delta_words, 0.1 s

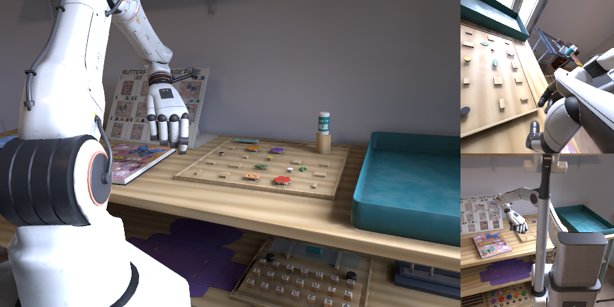R -160 292 930, -2 100 1, 35 2 -94, 23, tips 23 35 155, 24 97 157, 9 62 106, -14 57 94, -30 55 85. Base. Camera 353, -1 31 95, 100 4 0

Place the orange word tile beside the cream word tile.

R right 39 up 1 near 19 ccw 9 tipright 1 open 1t500500500i500500500m500500500r500500499l500500500 B500500500
